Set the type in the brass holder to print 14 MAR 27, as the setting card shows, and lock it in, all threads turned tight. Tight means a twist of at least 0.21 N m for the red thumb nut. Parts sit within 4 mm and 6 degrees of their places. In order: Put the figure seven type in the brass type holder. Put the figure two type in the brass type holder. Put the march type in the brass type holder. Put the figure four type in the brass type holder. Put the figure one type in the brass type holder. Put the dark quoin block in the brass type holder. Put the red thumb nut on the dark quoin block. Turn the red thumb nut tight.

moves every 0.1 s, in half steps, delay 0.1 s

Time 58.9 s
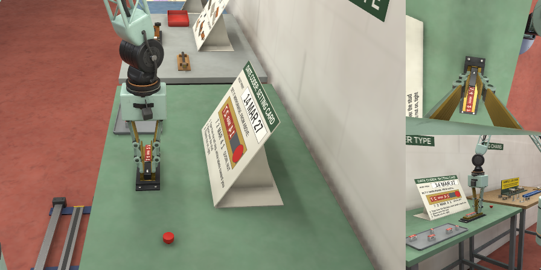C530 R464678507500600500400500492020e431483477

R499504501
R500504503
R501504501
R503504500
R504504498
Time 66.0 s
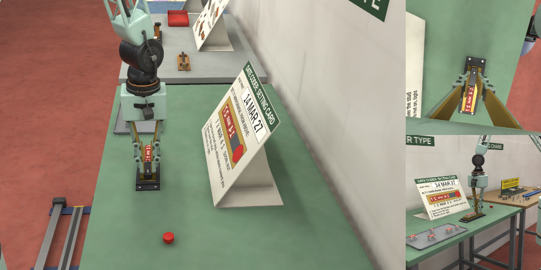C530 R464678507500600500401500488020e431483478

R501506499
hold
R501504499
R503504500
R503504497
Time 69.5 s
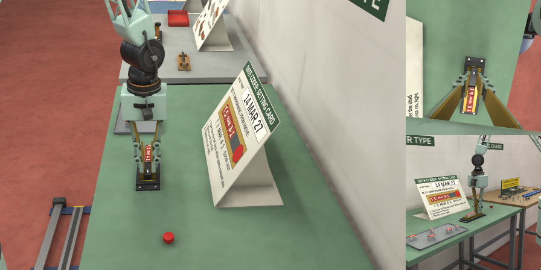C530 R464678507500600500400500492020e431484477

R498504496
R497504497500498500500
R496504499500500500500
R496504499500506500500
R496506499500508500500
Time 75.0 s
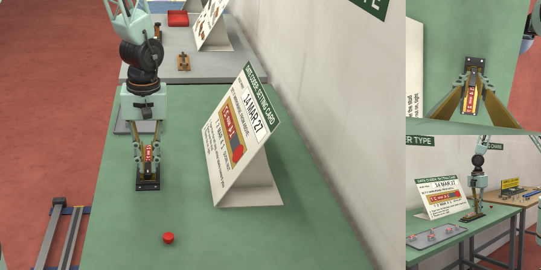C530 R464678507500600499400500493020e431484478

R500498500500500500500
hold
hold
R500500500
hold
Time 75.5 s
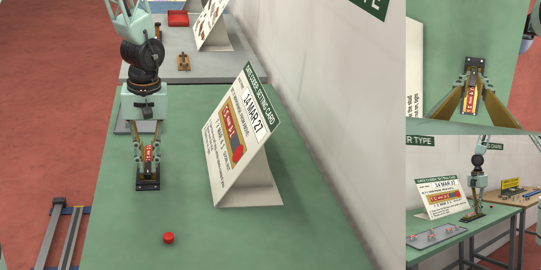C530 R464678507500600499400500493020e431484478

R500500500500500500524
hold
hold
hold
hold
hold
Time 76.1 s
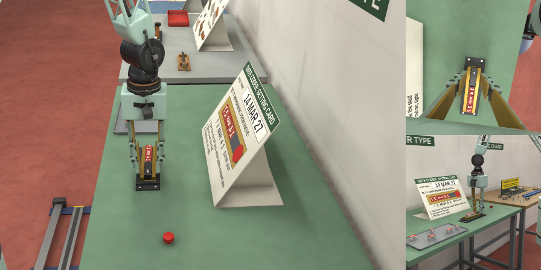C530 R464678507500600499400500493044e431484478

R500492500501498499500
R500478500
R504462487500494497500
R511448464499488499500
R517452437499478501500
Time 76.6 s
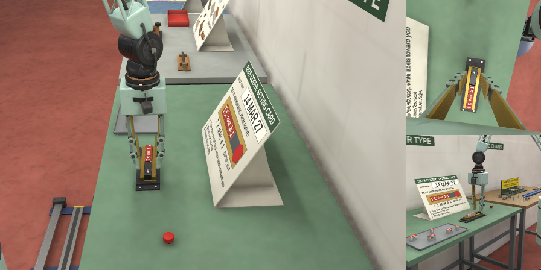C530 R464672505502600499401501489044e428481475

R525468417499466501500
R530488405499460501500
R531496401499458501500
R529500400497456500500
R530502402496456499500
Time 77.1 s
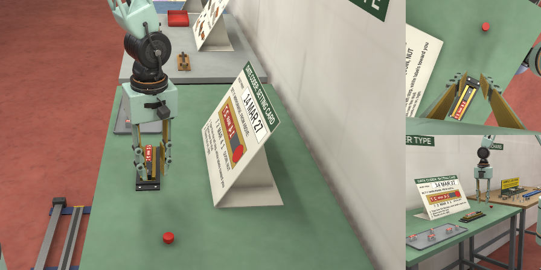C530 R471666482500600501410501457044e429474457

R530500402496458499500
R529500400496458499500
R529504400496456499500
R530510402496456499500
R527524411494460500500
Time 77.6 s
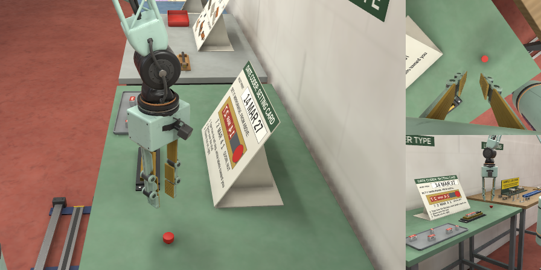C530 R479666456501600502435502424044e434473441

R522540425493464499500
R516550450494472497500
R507544474
R501530490
R500514497496500499500
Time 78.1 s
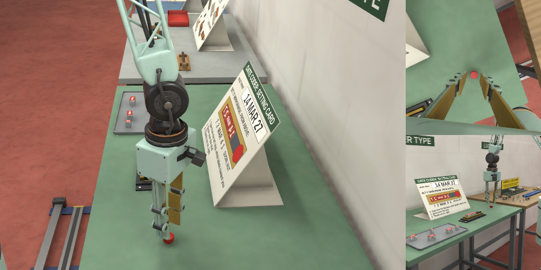C530 R484676442501600501454501411044e447479433

hold
hold
hold
R500512500
R499524501500502500500
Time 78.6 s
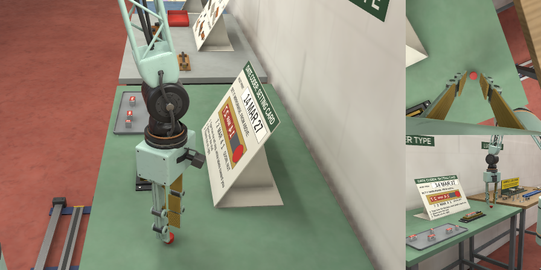C530 R484677442501600500454500411044e448480434

R499528501
R497524500
R500514500
hold
hold
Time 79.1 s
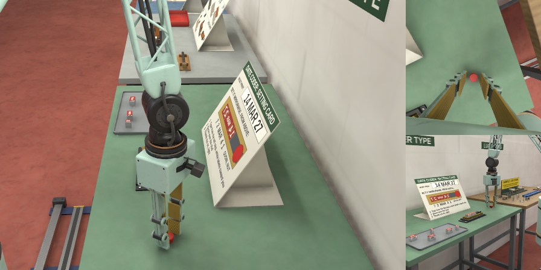C530 R484683442501600499454500411044e454484435

hold
R500500500500500500477
hold
hold
hold
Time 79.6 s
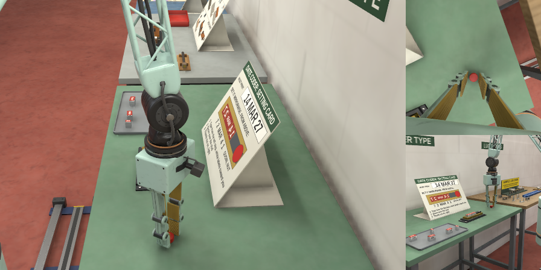C530 R484682442501600500454500411029e454484435

hold
hold
R500498500500500500494
R500480500
R499458504
R494434519500490500500
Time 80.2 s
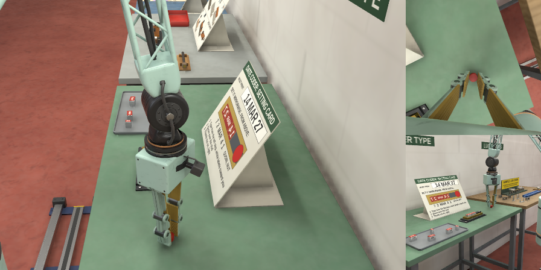C530 R484681442501600500454500411026e452482435

R488426537499476501500
R477438566500464503500
R470464592500456503500
R468488606500454503500
R467496608503452503500
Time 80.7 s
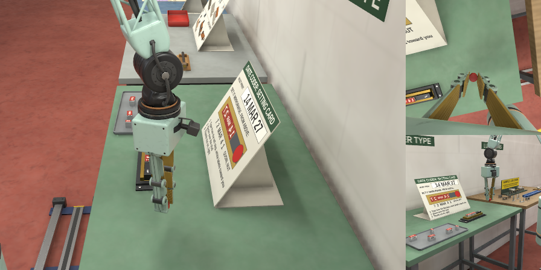C530 R479665455502600499476499403026e434472440

R467500608504452504500
R465502606504452504500
R464504608504452504500
R465506606506454503500
R466514602506458503500
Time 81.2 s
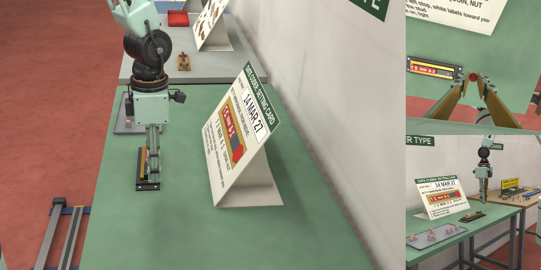C530 R471665483501600497520497402026e427474458

R469522591506466503500
R482528562506480503500
R490530532
R495522512
hold
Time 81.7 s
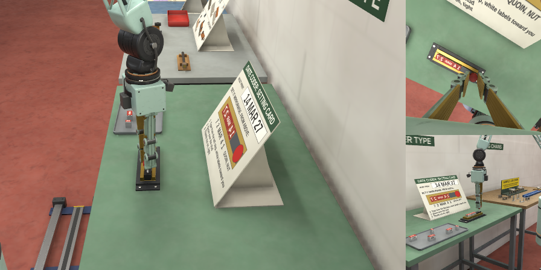C530 R465669502501600498544497410026e426478472

hold
hold
hold
R501504499
R501506499
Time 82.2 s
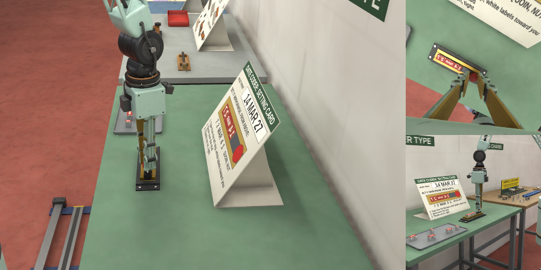C530 R464671503500600500543500410026e427479472

R500508500
R500508500
R500508500
R500508500
R500500500
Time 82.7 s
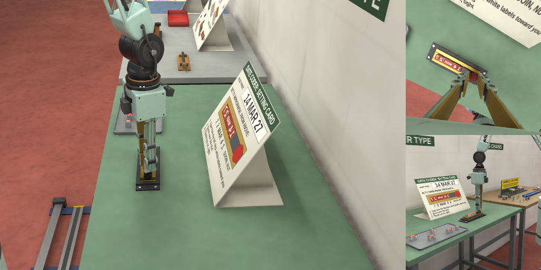C530 R464673503500600500543500410026e429480472

hold
hold
hold
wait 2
R500500500499500501492
hold
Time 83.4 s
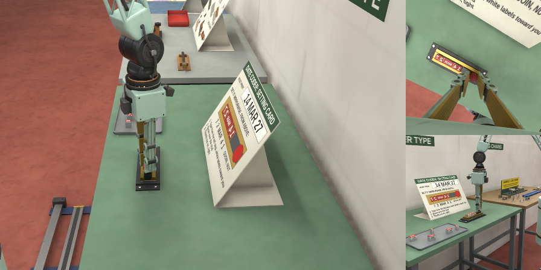C530 R464673503500600500543500410026e429480472

R500500500500516500500
R500500500501546499500
R500500500500572500500
R500500500500580500500
R500500500500580500500
